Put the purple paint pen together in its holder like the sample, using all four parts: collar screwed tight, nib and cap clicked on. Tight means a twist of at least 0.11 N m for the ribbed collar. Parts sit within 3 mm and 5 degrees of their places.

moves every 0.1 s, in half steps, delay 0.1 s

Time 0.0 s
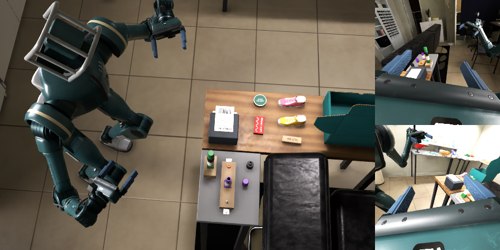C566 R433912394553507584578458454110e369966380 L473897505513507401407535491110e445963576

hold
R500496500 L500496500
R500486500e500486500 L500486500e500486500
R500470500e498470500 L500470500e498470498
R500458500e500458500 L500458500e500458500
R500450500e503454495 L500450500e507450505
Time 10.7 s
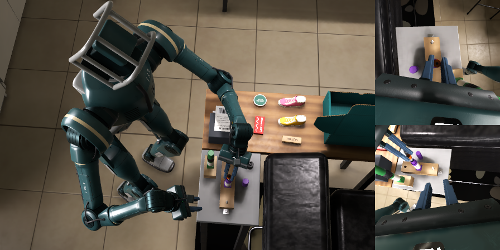C566 R500925364562576516526500403026e408930353 L529942393481583447406500534017e522926488

L500508500
hold
hold
hold
L500506500
L500510500
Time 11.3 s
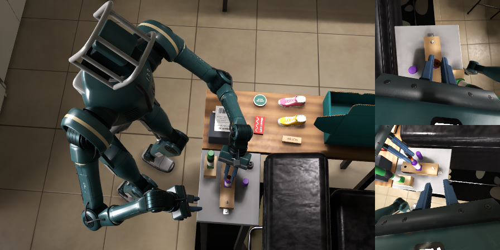C566 R500925364562576516526500403026e408930353 L529943392481583447406500534017e521927488

L501512502
L501510502500500500514
L500506500
hold
L500500500
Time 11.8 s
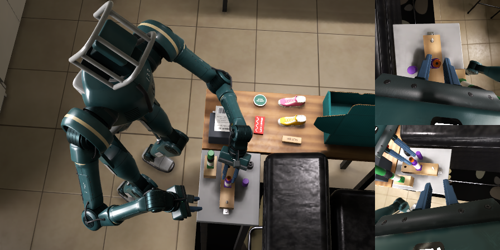C566 R500925364562576516526500403026e408930353 L529946393480583447406500534031e521928489

hold
hold
L505500515e497506510
L513500529e498508524
L518502538502492499500e501508532
L522502539504482501500
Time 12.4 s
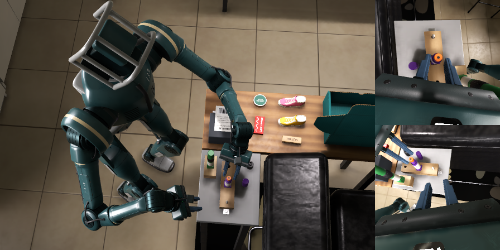C566 R500925364562576516526500403026e408930353 L531946398482583447405500532031e521929493

L525502529509464501500
L524502521514446503500
L524502515516436503500
L526502514516434503500
L529502515516436503500e493504479
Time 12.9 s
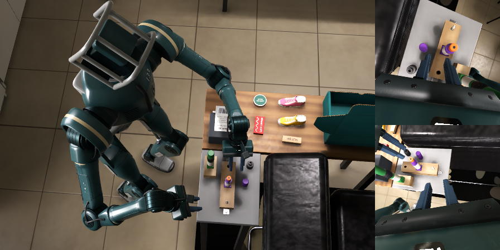C566 R500925364562576516526500403026e408930353 L538947404504589455401496484031e520930495

L529504517516436503520e501494480
L528510518516436503500e520476491
L529512522516434503500e530462496
L526512518512434509500e530460496
L518510515507436513500e528460494
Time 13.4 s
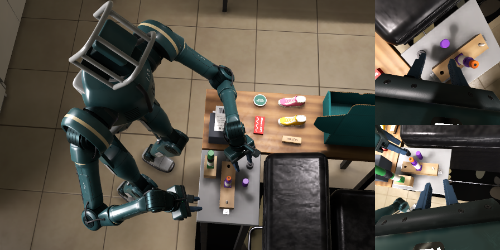C566 R500925364562576516526500403026e408930353 L546949409522595476428498430051e525923492

L514512514504436516500e526462495
L513510512502436516500e521466494
L512510510502434516500e511478490
L510512511502434516500e508482487
L508512512502436516500e502492487
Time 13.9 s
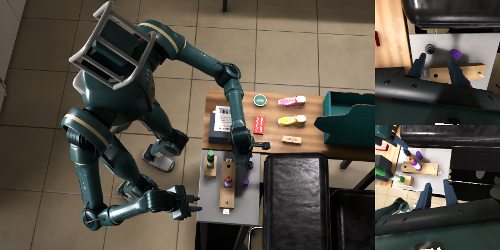C566 R500925364562576516526500403026e408930353 L549952412517598491482494402051e530916489

L510510511502436516500
L510514509502434516500e497498486
L510514509501438515500e503490490
L510512509500444513500
L509510507500452513500
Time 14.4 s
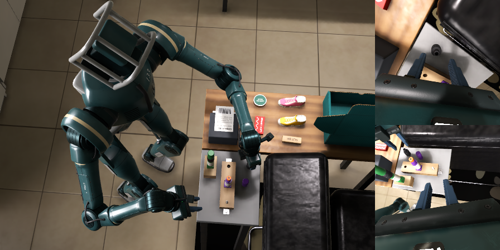C566 R500925364562576516526500403026e408930353 L552955415505600499540497408051e529915486

L506508504501466510500
L503506503502478506500
L501502502501488502500
hold
L500500500
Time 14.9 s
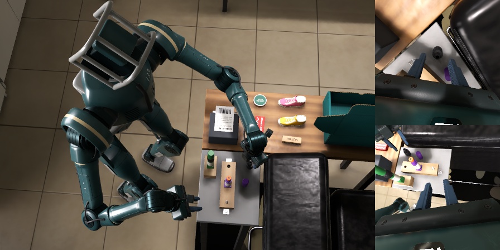C566 R500925364562576516526500403026e408930353 L553957415500600500557500418051e529915485

hold
L500504500
L499514498
L499528498
L499536498
L499538498
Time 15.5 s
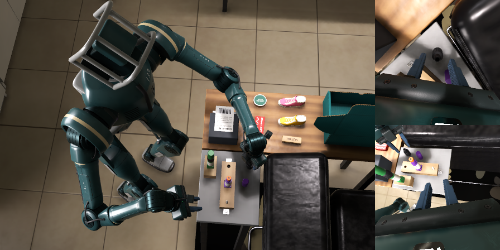C566 R500925364562576516526500403026e408930353 L552962415500600500557500418051e527917485

L500536500
L500530500
L500518500
hold
hold
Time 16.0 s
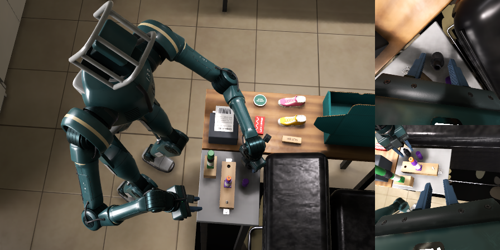C566 R500925364562576516526500403026e408930353 L552968415500600500557500418051e526919485

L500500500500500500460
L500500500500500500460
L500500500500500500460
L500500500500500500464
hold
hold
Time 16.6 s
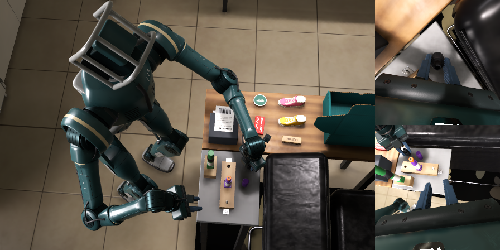C566 R500925364562576516526500403026e408930353 L552968415500600500557500418027e526919485

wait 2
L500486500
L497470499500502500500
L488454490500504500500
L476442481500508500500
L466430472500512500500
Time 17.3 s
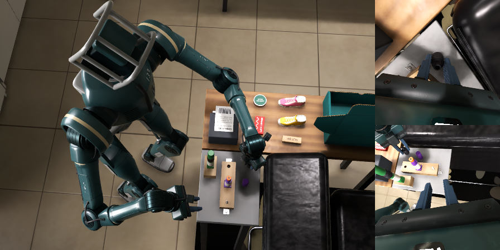C566 R500925364562576516526500403026e408930353 L550961414500600500555500417028e527916484

L461422467500512500500e515458476
L452424462500514500500e520440474
L447432459501516502500e519432470
L440448451501516502500e509436459
L437466448500514500500e499446456
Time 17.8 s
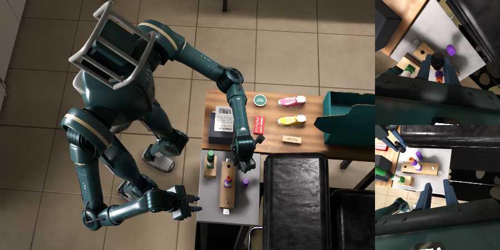C566 R500925364562576516526500403026e408930353 L538942404500600500543500410027e531901476

L438482450500514500500e489466457
L447498458501510502500e482486462
L461504467499508503500
L476504479
L488504491
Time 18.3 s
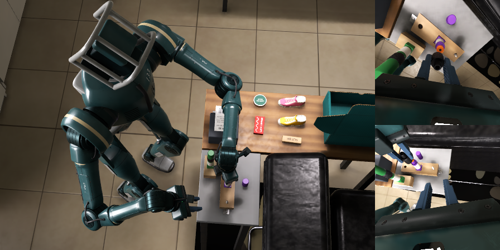C566 R500925363562576516526500403026e408930353 L524939393500600500534500406027e528897466

hold
hold
hold
L513504506
L525506510
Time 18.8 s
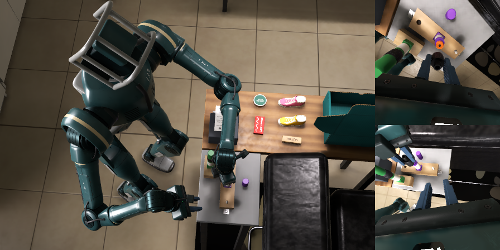C566 R499925364562576516526500403026e408930353 L524940393500600500534500406027e528897467

L529508511
L524510508
L515512505499502498500
L505512502
L500512500
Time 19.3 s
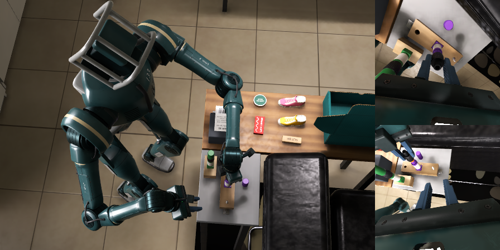C566 R500925364562576516526500403026e408930353 L529942394500600500533500406027e529898469

L498512501
hold
L500502500
hold
hold
L499506498
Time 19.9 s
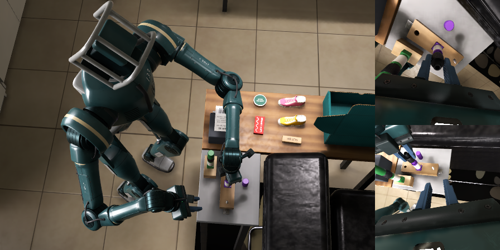C566 R500925364562576516526500403026e408930353 L529944395500600500533500406027e529899469

L500514500
L500516500
L501522502502504499500
L501522502503530501500
L500508500503562501500
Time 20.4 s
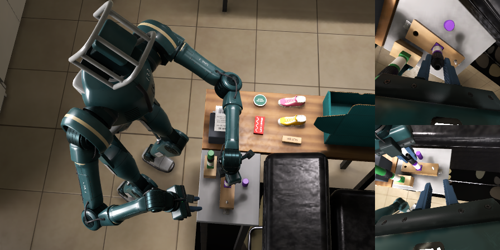C566 R499925364562576516526500403026e408930353 L529947394500600500525500403027e528899469

L501508502500588500500
L501508502500606500500
L503506501503614501500
L503506501503614501500
L501506504502614499500
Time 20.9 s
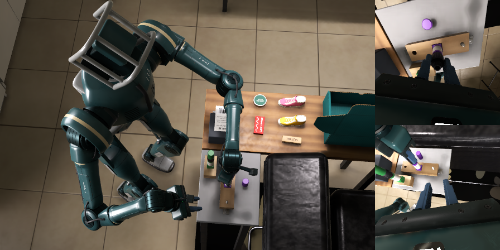C566 R499925364562576516526500403026e408930353 L529947394500600500436500423027e530896469

L501506504502616499500
L503506503502616499500
L503506503502614499500
L505506502502616499500
L505506502502616499500
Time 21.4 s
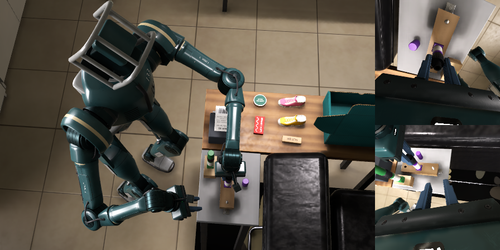C566 R499925364562576516526500403026e408930353 L529947394499600499402500520027e531893470

L505506502502614499500
L505506502502614499500
L505506502501614497500
L503506501501616497500
L503506501502616499500
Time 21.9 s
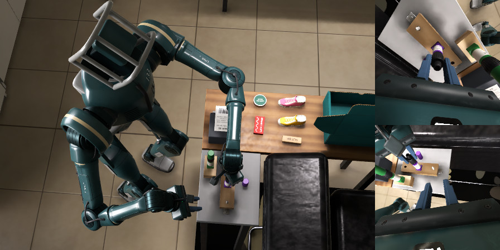C566 R499925364562576516526500403026e408930353 L529947394500600499470500596027e531890470

L503506501502614499500
L503506501502614499500
L503506501502616499500
L503506501502614499500
L503506501502612499500
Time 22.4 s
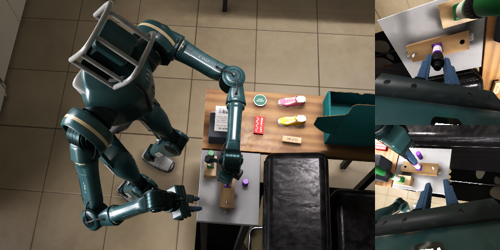C566 R499925364562576516526500403026e408930353 L529947394499600500570501572027e531888469

L503506501502598499500
L503506501502578499500
L503506501501546497500
L503506503501516497500
hold
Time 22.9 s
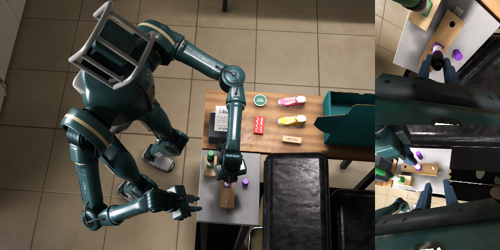C566 R499925364562576516526500403026e408930353 L529947394500600500597500523027e531887469

hold
L503506501502500499510
hold
hold
hold
hold
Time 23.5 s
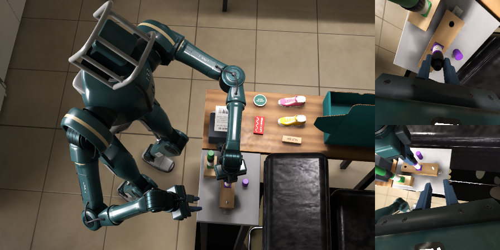C566 R499925364562576516526500403026e408930353 L529948394500600500597500522033e531887469

hold
L500498500500496500500
L502498499500470500500e499510503
L502498499498438501500
L500500500498412501500
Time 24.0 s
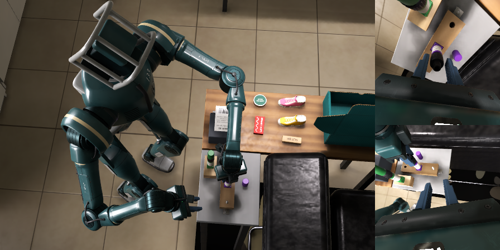C566 R500925364562576516526500403026e408930353 L529948394500600500593500537037e531889469

L500500500499396498500
L498502501500390500500
L498500501500388500500
L501500502500386500500
L500500500498386501500
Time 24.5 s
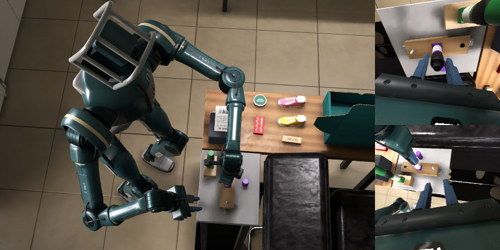C566 R500925364562576516526500403026e408930353 L529948394500600500519500598037e531890469

L500500500498386501500
L500500500500386500500
L500500500500386500500
L500500500499386498500
L500500500499384498500
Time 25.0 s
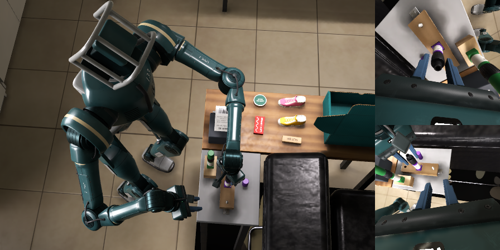C566 R500925364562576516526500403026e408930353 L529948394500600500423500564037e531892469

L500500500500386500500
L500498500498388501500
L500498500498388501500
L500500500500386500500e496516499
L500502500500386500500
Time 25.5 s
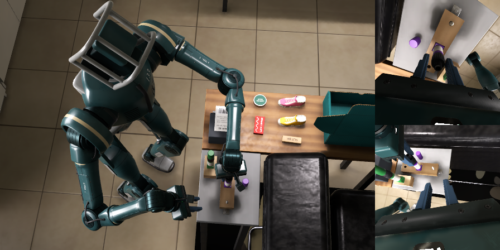C566 R500925364562576516526500403026e408930353 L529947394500600500407500464037e530895470

L500500500499388498500
L500498500500386500500
L500500500500384500500
L499500498500384500500
L497500499500386500500
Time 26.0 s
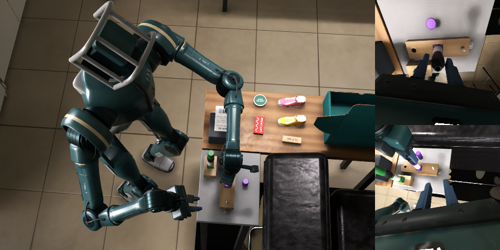C566 R500925364562576516526500403026e408930353 L529947394500600500487500401037e529898469

L498500501500388500500
L500500500499386498500e491520499
L500500500499390498500
L500500500500404500500
L500500500500424500463
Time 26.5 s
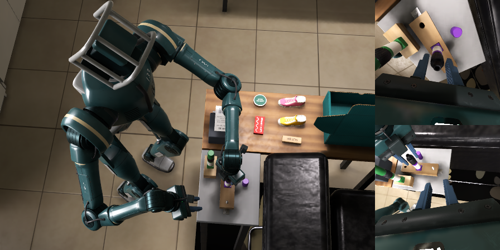C566 R500925364562576516526500403026e408930353 L529947394500600500579500439037e527902469

L500500500500456500500
L500500500500484500500
hold
L500500500500506500500
L500500500500532500500
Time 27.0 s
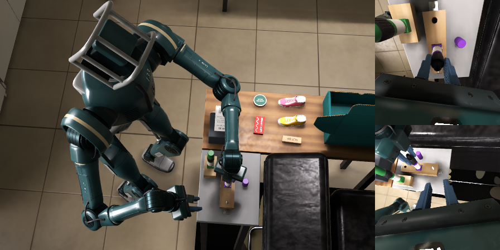C566 R500925364562576516526500403026e408930353 L529947394500600501593500463027e527903468

L500500500500562500500
L502500499500588500500
L500500500500606500500
L500500500500612500500
L501500502500614500500
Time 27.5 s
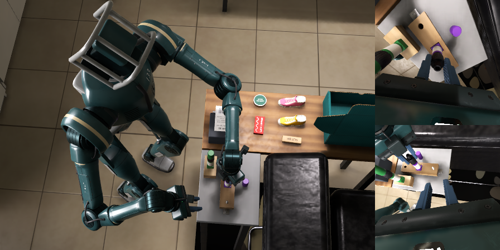C566 R500925364562576516526500403026e408930353 L529947394500600500544500410027e528899469

L501500502502616499500
L501500502502614499500
L500500500502614499500
L501500502502614499500
L503500501502614499500
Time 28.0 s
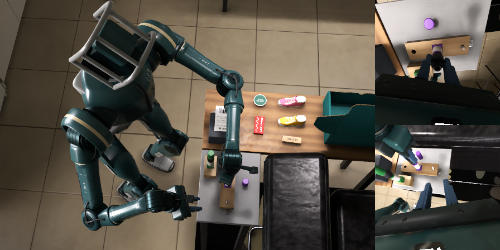C566 R500925364562576516526500403026e408930353 L529947394500600499442500418027e530895470

L503500501502616499500
L503500501502614499500
L503500501502614499500
L503500501502616499500
L503500501501614497500
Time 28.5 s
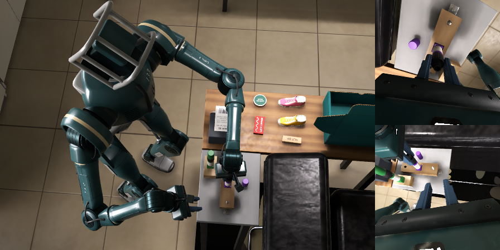C566 R499925364562576516526500403026e408930353 L529947394499600500401499513027e531892469

L503500501501614497500e500498500
L503500501501616497500
L502500499500616500500
L502500499500614500500
L502500499500616500500
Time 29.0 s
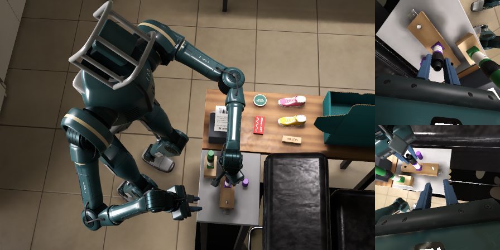C566 R500925364562576516526500403026e408930353 L529947394499600500464500593027e531891470

L500500500502614499500
L500500500501614497500
L501500502501614497500
L501500502502616499500
L503500501502612499500
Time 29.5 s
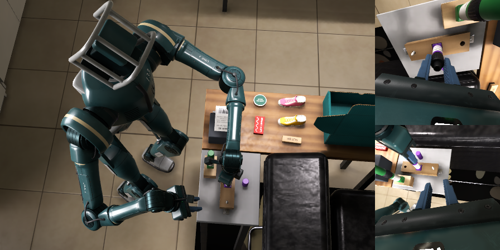C566 R500925364562576516526500403026e408930353 L529948394500600499565501576027e531888470

L503500501502598499500
L503500501502578499500
L501500502501544497500
L501500502501514497500
hold
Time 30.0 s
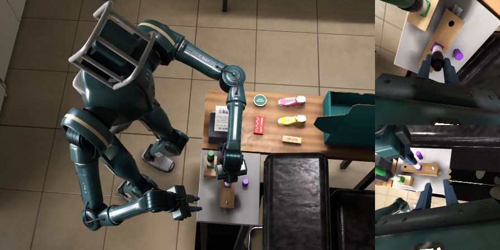C566 R500925364562576516526500403026e408930353 L529948394499600499598501518027e532888470

L503500501502500499500
hold
hold
L502500499501500497510
hold
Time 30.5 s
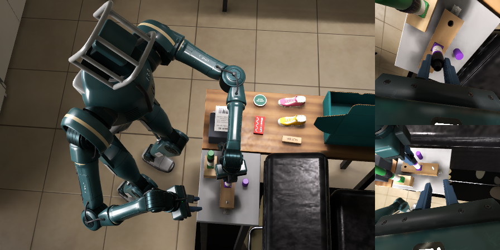C566 R499925364562576516526500403026e408930353 L529948394499600500598501518028e531888469

hold
L498500501
L498500501500494500500
L500500500500468500500
L500500500500438500500
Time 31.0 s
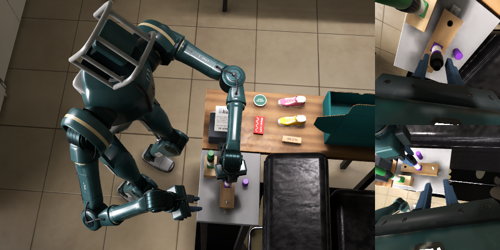C566 R500925364562576516526500403026e408930353 L529948394500600500597500522037e531888469

L500500500500412500500
L500500500498394501500
L500500500498386501500
L500500500500386500500
L500500500500384500500e497514499
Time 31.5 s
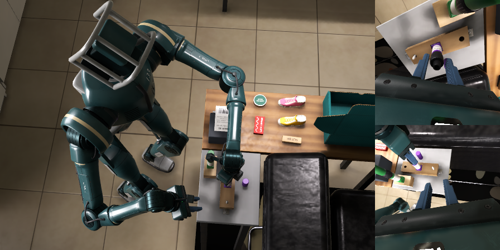C566 R500925364562576516526500403026e408930353 L529948394500600500543500590037e531889469

L497502499500384500500
L498502501498386501500
L500500500497384499500
L500500500500386500500
L500500500500386500500
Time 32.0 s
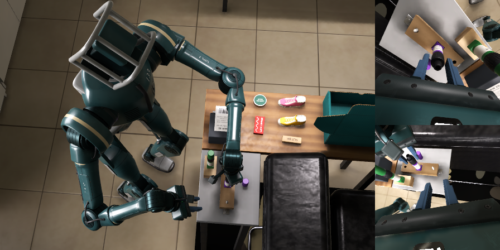C566 R500925364562576516526500403026e408930353 L529948394500600500432500573037e531892469

L500500500500386500500
L500500500500386500500
L500500500499386498500
L500500500499384498500
L500500500498384501500
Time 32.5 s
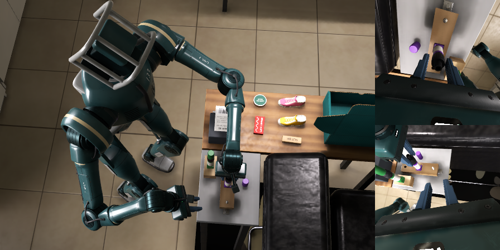C566 R500925364562576516526500403026e408930353 L529948394500600500401500486037e530894469

L500500500498386501500
L500500500500386500500e495516498
L500500500500386500500
L500502500500384500500
L500500500500386500500
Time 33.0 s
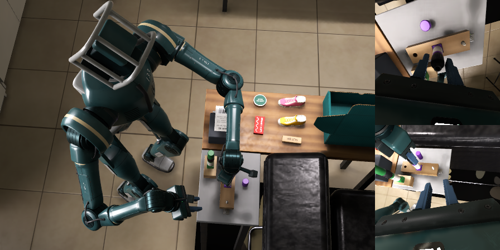C566 R500925364562576516526500403026e408930353 L529948394500600500466500406037e529897469

L499500498500386500500
L497500499499386498500
L498500501499384498500
L500500500500388500500
L500500500500402500500
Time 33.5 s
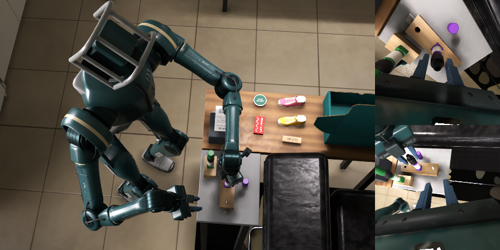C566 R500925364562576516526500403026e408930353 L529948394500600500566500425037e528901469

L500500500500422500463e493516498
L500500500500454500500
L500502500500484500500
L500500500
L500500500500506500500
